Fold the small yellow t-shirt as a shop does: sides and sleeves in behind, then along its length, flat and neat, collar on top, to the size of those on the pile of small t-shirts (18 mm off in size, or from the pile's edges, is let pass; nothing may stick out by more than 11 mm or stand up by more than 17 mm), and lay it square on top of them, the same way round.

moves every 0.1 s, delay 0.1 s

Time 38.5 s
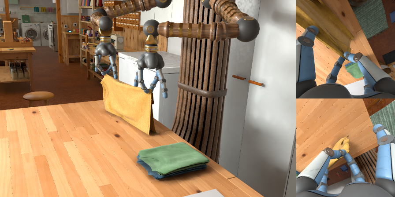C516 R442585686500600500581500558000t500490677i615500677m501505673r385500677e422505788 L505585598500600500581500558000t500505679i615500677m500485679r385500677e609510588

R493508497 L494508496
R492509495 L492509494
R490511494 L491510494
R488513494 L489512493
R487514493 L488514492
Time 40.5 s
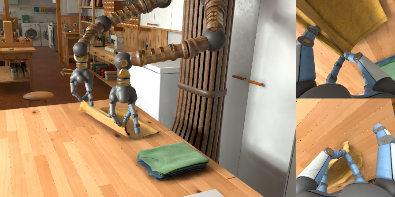C516 R409621663500600500581500558000t500490677i615500677m501505673r385500677e432518761 L473621574500600500581499558000t500505679i615500677m500485679r385500677e574523594

R485516490 L485516490e471503507
R485515490 L486515490e472502507
R486514492 L486513491e473503509
R488512493 L488511492e474503509
R489510494 L489509493
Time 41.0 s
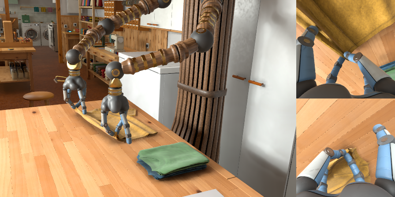C516 R402629658500600500581500558000t500490677i615500677m501505673r385500677e439521749 L466629569500600500581500558000t500505679i615500677m500485679r385500677e561524598

R491508494 L491508495
R493506495 L493506496
R495505497 L494505497
R496504499 L495503498
R497502500 L497502499
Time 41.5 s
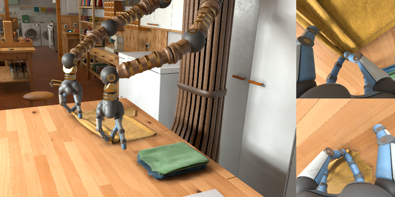C516 R398633654500600500581500558000t500490677i615500677m501505673r385500677e444522740 L461633566500600500581500558000t500505679i615500677m500485679r385500677e554525601

R499500501 L499500500
hold
R501499502 L501499501
hold
hold
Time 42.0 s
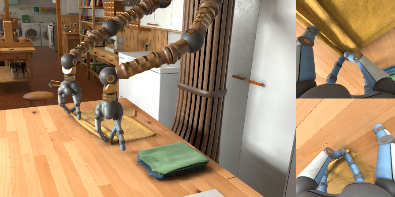C516 R397633654500600500581500558000t500490677i615500677m501505673r385500677e446522739 L461633566500600500581500558000t500505679i615500677m500485679r385500677e553525601

hold
hold
R502498504
hold
hold
R502498502
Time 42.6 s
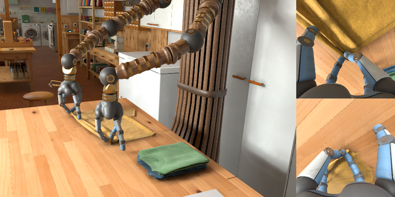C516 R397633654500600500581500558000t500490677i615500677m501505673r385500677e445522740 L461633566500600500581500558000t500505679i615500677m500485679r385500677e553525601

hold
hold
R501499502t500517489i503500499m499481487r497500499 L500499501t500479485i503500499m500532478r497500499
R500499502t500504495i515500492m499496496r486500493 L499499501t500495493i515500492m500516489r486500493
R500498501t500490501i522500487m499514504r479500487 L499498501t500513499i522500487m500496498r478500488
R500498501500500499500t500485502i524500484m499521506r476500484 L499498501t500518501i524500484m500488500r483500490
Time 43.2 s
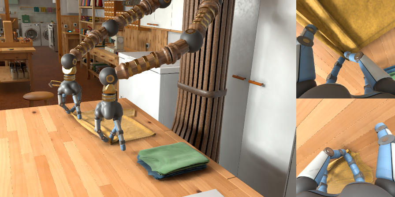C516 R397633654500600500581500558000t500487676i627500671m500506672r373500671e446522739 L460633565500600500581500558002t500509678i627500671m500487677r372500671e552525601

R500498501t500485503i518500487m500523507r482500487 Lt500520501i518500487m499485502r485500489
Rt500492502m500513504r488500491 L500499501501500500500t500512500m499489502r490500492
R500498502t500498500i505500496m500504501r495500496 L499499500t500503500i505500496m500496501r491500492
R499498502 Lt500499500
Rt500501500 L499498501m500501500
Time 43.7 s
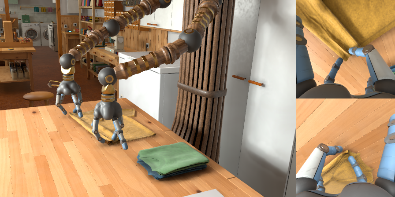C516 R396633653501600500581500558033t500474679i646500658m500526679r354500658e447521735 L460633565500600501581500558033t500526679i646500658m500473679r358500661e551525602

R501498501 L499498501
L499498501r497500497
R501498502 L499499501r497500497
R500498502 L499498500r497500497
Lr494500495
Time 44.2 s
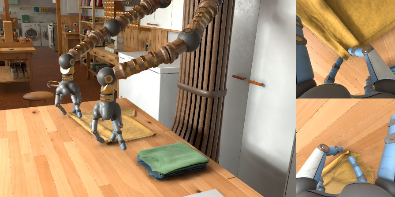C516 R395633652501600500581499558032t500474679i646500658m500526679r354500658e450521733 L459633564500600501581500558032t500526679i646500658m500474679r361500663e549525603

hold
L501499502r493500493
Lr497500497
Lr498500498
Lr496500496
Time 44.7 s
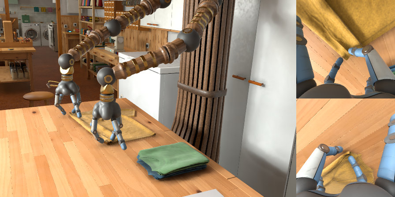C516 R395633652501600500581500558032t500474679i646500658m500526679r354500658e450521732 L459633564500600501581500558032t500526679i646500658m500474679r357500660e549525603

hold
R503498504 Lr496500496
R504497504 L501498502
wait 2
L501498501
hold
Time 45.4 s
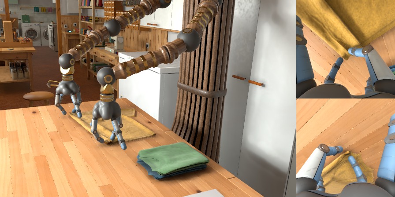C516 R395633653500600500581500558032t500474679i646500658m500526679r354500658e449521733 L459633564500600501581500558032t500526679i646500658m500474679r357500660e549525603

R502497504t500494500m500505500 Lt500506500m500494500
R502495504t500493500m500507500 L501496502t500507500m500493500
R501492503 L501491502
R502488503 L501487501
R502483503 L501483501499500499500
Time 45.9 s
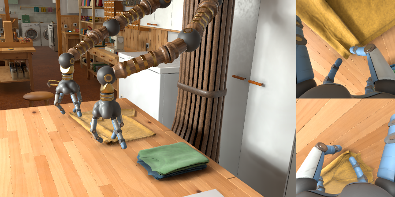C516 R395631653500600500581500558045t500468679i646500658m500532679r354500658e446520736 L459631564500600501581500558045t500533679i646500658m500468679r357500660e551524601

R501479503 L501479502
R501477503e492488503 L501476502e500488494
R502476503500500500500 L501475502
R503475503 L502475503
R505477503 L504476504
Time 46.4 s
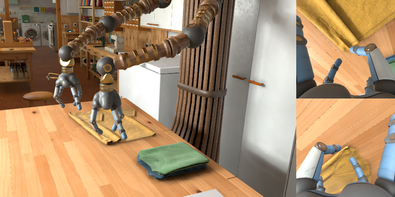C516 R396618653500600500581500558046t500467679i646500658m500533679r354500658e438514744 L459618564501600500581500558046t500533679i646500658m500468679r357500660e555518597

R506478503 L506477506
R509477503 L507477509
R511478505 L509478511e511491494
R514479506 L511479514e511490493
R516479505 L513479516
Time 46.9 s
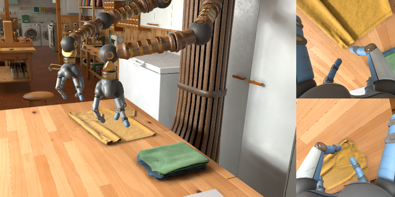C516 R401607654500600500581500558046t500467679i646500658m500533679r354500658e433510752 L463606569500600499581500558046t500533679i646500658m500468679r357500660e564513592

R518480506 L515480517
R520481506e494492507 L516481518
R522482507 L518482520
R523482507 L518484521
R522484507 L518486521
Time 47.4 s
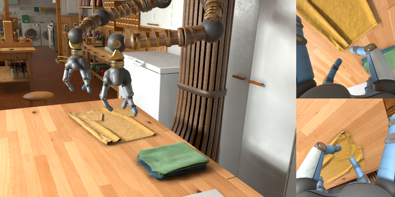C516 R410598657499600500581501558046t500467679i646500658m500533679r354500658e428506760 L471597577500600499581500558046t500533679i646500658m500468679r357500660e576512589

R520488506 L516488520e512498498
R517491505 L513491517e509497498
R513493504 L510493512e505498499
R508496504 L506496508
R504498503 L504497505
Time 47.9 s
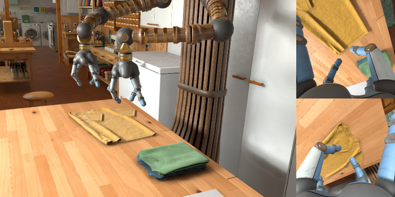C516 R419592659500600500581500558046t500467679i646500658m500533679r354500658e427505763 L478592585500600499581500558046t500533679i646500658m500468679r357500660e583511588

R502499502
hold
hold
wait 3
R499500501
R499501500
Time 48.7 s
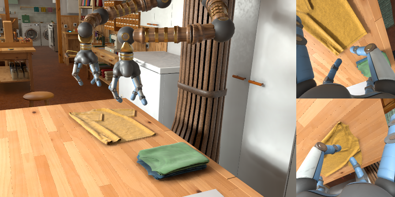C516 R420592659500600500581500558046t500467679i646500658m500533679r354500658e427505763 L479592586501600500581499558046t500533679i646500658m500468679r357500660e583511588

hold
hold
hold
R503499503 L502500502
R507499503 L504501503
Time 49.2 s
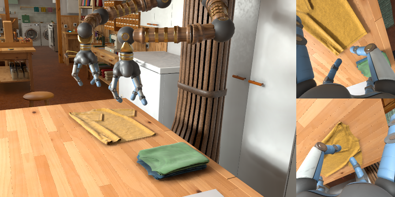C516 R420592659500600500581500558046t500467679i646500658m500533679r354500658e427505762 L479592586501600500581499558046t500533679i646500658m500468679r357500660e583511588

R513500505 L508501504
R518501506 L512502505
R525501508e500502502 L515504506
R531502509e500503503 L518507507
R534504510500501500500e501506503 L520508507500501501500
